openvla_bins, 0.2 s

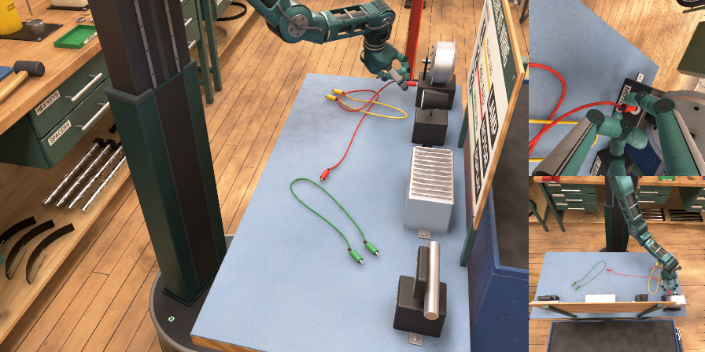R 397 -271 1431, 66 54 52, 71 -22 -67, 32, tips 0 30 107, 19 11 152, -19 11 152. Base. Camera 779, -6 -77 -64

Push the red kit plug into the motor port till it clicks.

128 128 128 128 128 128 43 128 128 128 122 125 129 133 125 129 128 128 128
